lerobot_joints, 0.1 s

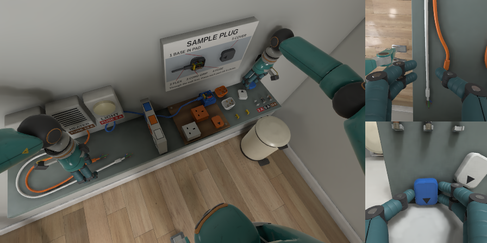R joints 75 54 -64 42 88 -78 -95, 604 -427 16, 7 3 -100, -13 99 2, 37, tips 0 -27 144, 12 27 146, -12 26 146. L joints 110 69 -121 101 -69 59 44, 438 296 50, -9 -1 -100, 99 6 -9, 30, tips 0 24 146, 12 -23 147, -12 -23 147. Torso joints 481. Base. Camera 212 94 633, 43 -21 -88, -35 -93 5
{"right_j1.pos": 74.7, "right_j2.pos": 53.7, "right_j3.pos": -64.5, "right_j4.pos": 42.2, "right_j5.pos": 87.9, "right_j6.pos": -78.4, "right_j7.pos": -94.7, "right_grip.pos": 29, "right_thumb_x.pos": 0.0, "right_thumb_y.pos": -27.2, "right_thumb_z.pos": 144.4, "right_index_x.pos": 11.5, "right_index_y.pos": 27.2, "right_index_z.pos": 145.6, "right_middle_x.pos": -11.5, "right_middle_y.pos": 26.4, "right_middle_z.pos": 146.1, "left_j1.pos": 110.4, "left_j2.pos": 69.3, "left_j3.pos": -121.4, "left_j4.pos": 101.4, "left_j5.pos": -68.7, "left_j6.pos": 58.6, "left_j7.pos": 43.7, "left_grip.pos": 24, "left_thumb_x.pos": 0.0, "left_thumb_y.pos": 24.0, "left_thumb_z.pos": 145.6, "left_index_x.pos": 11.5, "left_index_y.pos": -23.2, "left_index_z.pos": 146.8, "left_middle_x.pos": -11.5, "left_middle_y.pos": -22.6, "left_middle_z.pos": 146.9, "t1.pos": 481.3, "forward.pos": 0.0, "left.pos": 0.0, "turn_left.pos": 0.0}

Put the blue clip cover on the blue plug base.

{"right_j1.pos": 74.8, "right_j2.pos": 54.0, "right_j3.pos": -64.4, "right_j4.pos": 42.8, "right_j5.pos": 87.9, "right_j6.pos": -78.5, "right_j7.pos": -94.4, "right_grip.pos": 15, "right_thumb_x.pos": 0.0, "right_thumb_y.pos": -13.2, "right_thumb_z.pos": 141.0, "right_index_x.pos": 11.5, "right_index_y.pos": 15.5, "right_index_z.pos": 143.3, "right_middle_x.pos": -11.5, "right_middle_y.pos": 15.2, "right_middle_z.pos": 143.6, "left_j1.pos": 110.5, "left_j2.pos": 69.3, "left_j3.pos": -121.4, "left_j4.pos": 101.5, "left_j5.pos": -68.7, "left_j6.pos": 58.7, "left_j7.pos": 43.7, "left_grip.pos": 24, "left_thumb_x.pos": 0.0, "left_thumb_y.pos": 23.7, "left_thumb_z.pos": 145.9, "left_index_x.pos": 11.5, "left_index_y.pos": -23.3, "left_index_z.pos": 146.8, "left_middle_x.pos": -11.5, "left_middle_y.pos": -23.4, "left_middle_z.pos": 146.9, "t1.pos": 481.2, "forward.pos": 0.0, "left.pos": 0.0, "turn_left.pos": 0.0}
